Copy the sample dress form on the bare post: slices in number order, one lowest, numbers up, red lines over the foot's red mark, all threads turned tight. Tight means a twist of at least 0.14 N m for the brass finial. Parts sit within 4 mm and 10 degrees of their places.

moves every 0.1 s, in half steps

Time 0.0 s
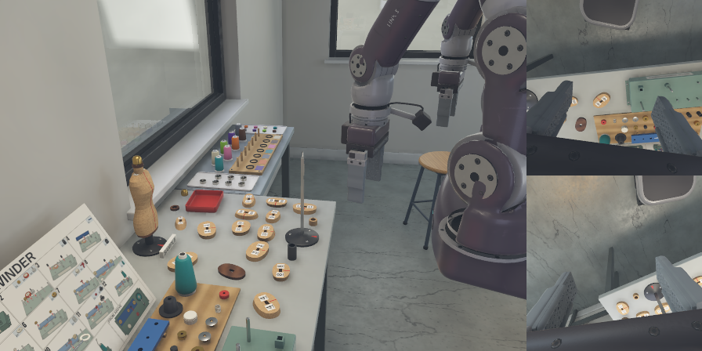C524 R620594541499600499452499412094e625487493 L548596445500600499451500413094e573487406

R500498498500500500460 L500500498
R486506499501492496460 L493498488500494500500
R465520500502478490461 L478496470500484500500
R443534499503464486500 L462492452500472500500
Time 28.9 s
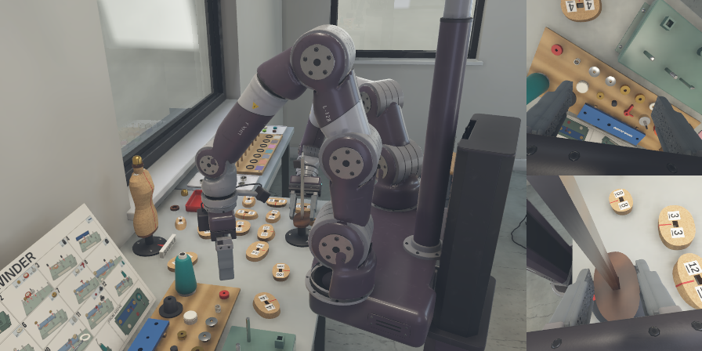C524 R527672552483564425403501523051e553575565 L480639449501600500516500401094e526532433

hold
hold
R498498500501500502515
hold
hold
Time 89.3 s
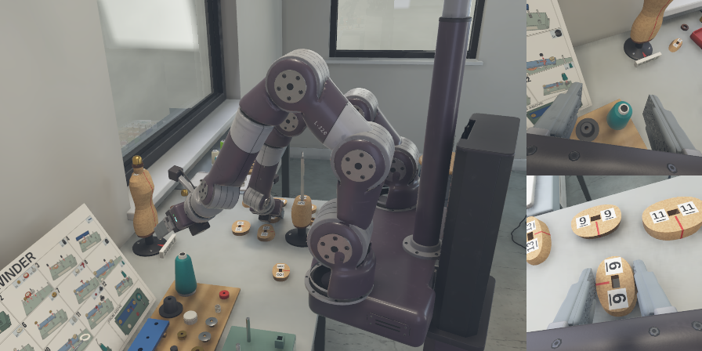C524 R508687588523564573596500471046e520587535 L448636482446564554572503569073e516542437

hold
hold
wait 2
R502470500
R501442502498496500500
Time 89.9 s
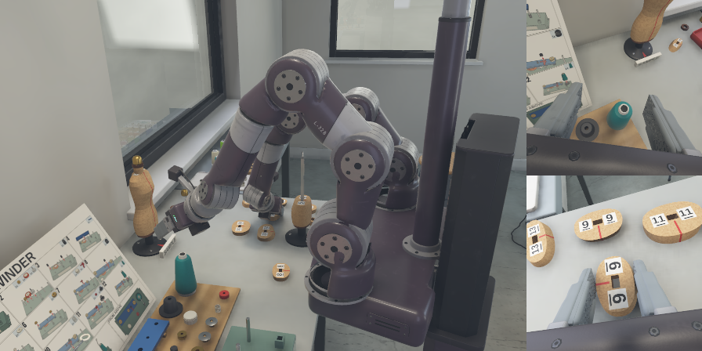C524 R508684589522564573596500471046e521585535 L447636482446564554572503569073e516542437

R489428512494480499500
R476428523489462495500
R464440528483446494500
R459454527483436494500
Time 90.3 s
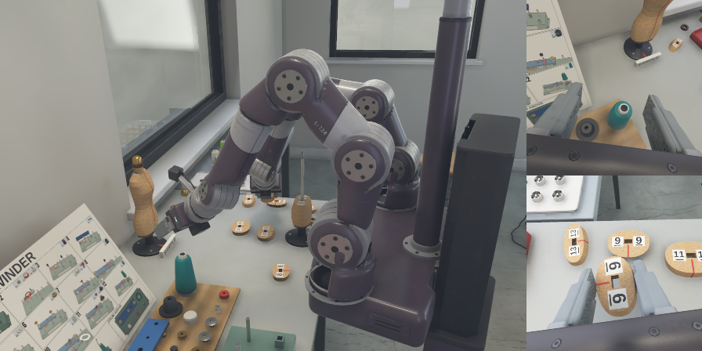C524 R501670593501571570600495503046e529570537 L448636482446564555573503569073e516542437

R459458523483432494500
R461454517483430494500
R467450510484430496500
R472446506486428499500
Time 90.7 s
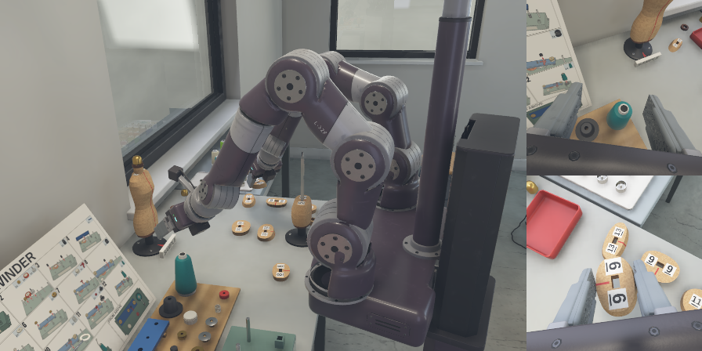C524 R493661597471579554585495552046e541560541 L448636482446564555573503569073e516542437

R482442498487428501500
R490440491487428501500
R502442484489428502500
R509446480491428504500
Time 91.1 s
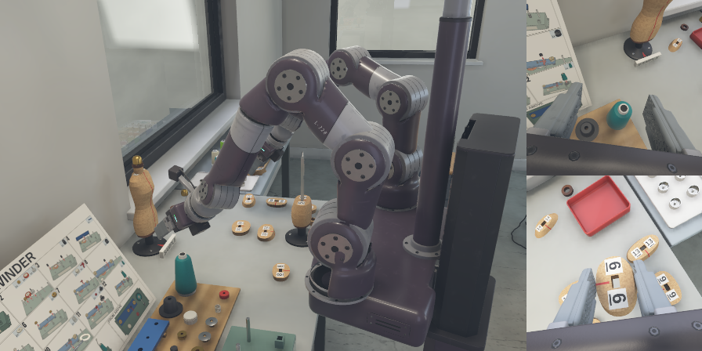C524 R491649595448582526546501589046e555556540 L448636482446564555573503569073e516542437

R513448472492428506500
R518448467494428509500
R523448466493426511500
R525448465491426510500
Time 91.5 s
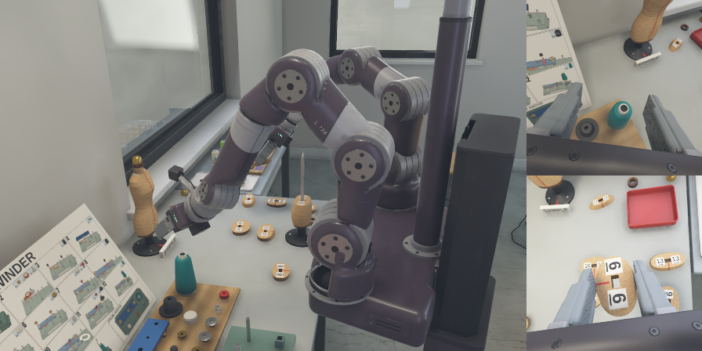C524 R495638588438578491494506600046e562557542 L448636482446564555573503569073e516542437

R529448464491428510500
R534448463493428511500
R537446466493428511500
R539446466493426511500
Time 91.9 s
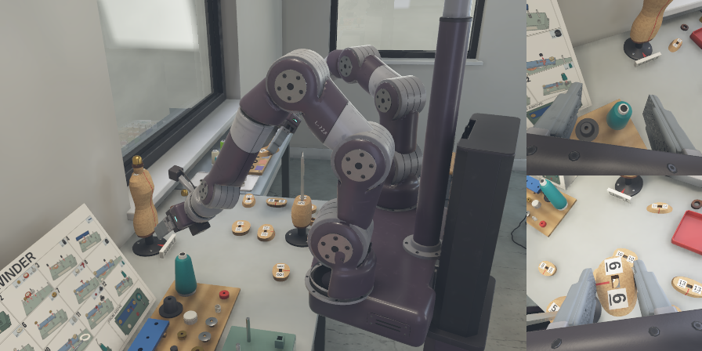C524 R502626581446573457444507582046e563557548 L448636482446564555572503569073e516542437

R541446467493426511500
R543446467493428511500
R542448469494432509500
R538452472494438509500
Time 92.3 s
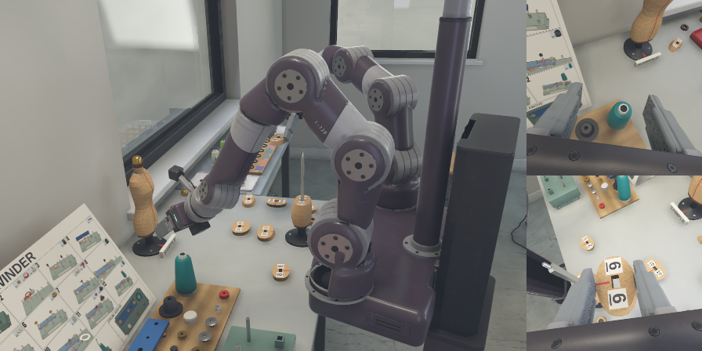C524 R511615574469568433410503544046e560558554 L448636483446564554572503569073e516542437

R532462479494450507500
R524470485495462505500
R513482491495478503500
hold
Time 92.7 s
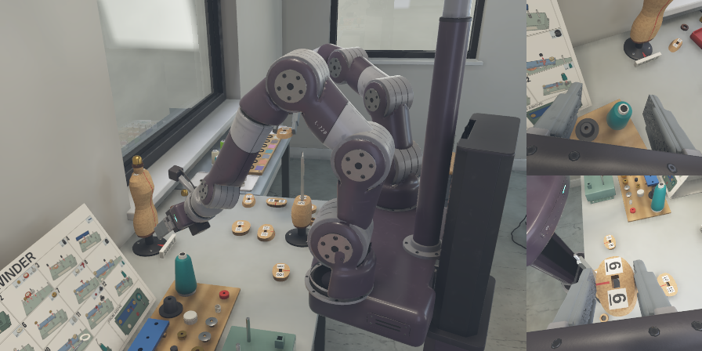C524 R515610572483565425402500522046e557559556 L448636482446564554572503569073e516542437

hold
hold
R516502475
R530504454e524482459
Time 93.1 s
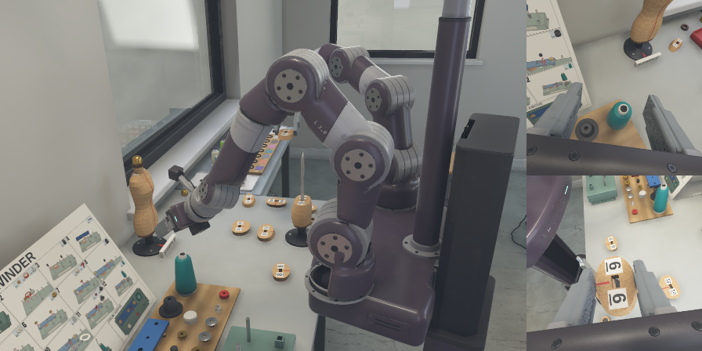C524 R517611569483564425403500522045e558558555 L447636483446564554572503569073e516542437

R540502438
R543502432
R539502441
R529504458
